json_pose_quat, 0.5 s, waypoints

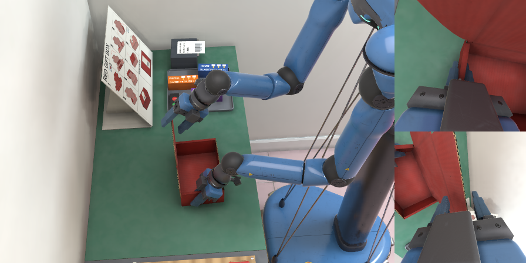R 601 -4 262, 64 4 -77, 77 5 64, 56. L 544 132 26, 55 3 -83, 6 -100 0, 13. Base. Camera 549 1071 1529, -1 -64 -77, -100 5 -3
{"right": {"position": [0.601, -0.004, 0.262], "rotation": [0.233, 0.643, 0.686, 0.249], "gripper": 0.056}, "left": {"position": [0.544, 0.132, 0.026], "rotation": [0.009, -0.957, -0.028, -0.289], "gripper": 0.013}, "base": [0.000, 0.000, 0.000]}

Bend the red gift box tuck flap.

{"right": {"position": [0.602, -0.004, 0.245], "rotation": [0.254, 0.635, 0.677, 0.272], "gripper": 0.020}, "left": {"position": [0.542, 0.133, 0.020], "rotation": [0.010, -0.956, -0.030, -0.292], "gripper": 0.000}}
